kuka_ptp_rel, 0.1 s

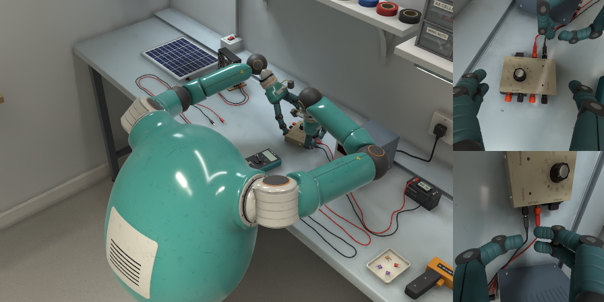R joints 92 35 -65 92 -119 85 -114, 563 -4 53, 37 6 -93, 91 15 38, 13, tips 0 -16 129, 12 15 130, -12 15 131. L joints 64 44 -26 82 -93 78 -134, 588 111 67, 14 -66 -74, -98 -20 0, 124, tips 0 71 146, 12 -70 146, -12 -70 147. Torso joints 451. Base. Camera -608 -735 1147, 54 54 -65, 70 -72 -1

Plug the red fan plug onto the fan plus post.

R: PTP_REL {A1 -0.10, A2 0.11, A3 0.30, A4 -0.22, A5 0.40, A6 -0.28, A7 -0.29}
R: GRIP(30.7)
R: SET_thumb({thumb_x 0.0, thumb_y -8.0, thumb_z 1.0})
R: SET_index({index_x 0.0, index_y 8.6, index_z 0.0})
R: SET_middle({middle_x 0.0, middle_y 8.6, middle_z 0.0})
L: PTP_REL {A1 0.10, A2 0.20, A3 -0.09, A4 -0.01, A5 0.10, A6 0.36, A7 -0.16}
L: GRIP(108.0)
L: SET_thumb({thumb_x 0.0, thumb_y -6.0, thumb_z 0.0})
L: SET_index({index_x 0.0, index_y 6.0, index_z 0.0})
L: SET_middle({middle_x 0.0, middle_y 6.1, middle_z 0.0})
